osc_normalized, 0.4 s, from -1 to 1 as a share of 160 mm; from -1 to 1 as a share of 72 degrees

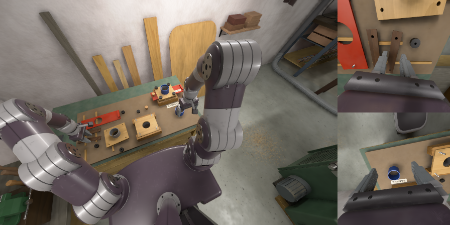R 316 -266 1032, 0 0 -100, 0 100 0, 94. L 440 367 903, 0 0 -100, -98 18 0, 36. Base. Camera 6 -26 1612, 50 -20 -84, -37 -93 0

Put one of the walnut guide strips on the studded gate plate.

[0.000, 0.000, 0.000, 0.000, 0.000, 0.000, -1.00, 0.000, -0.001, -0.125, 0.000, 0.000, 0.000, 0.22, 0.000, 0.000, 0.000]
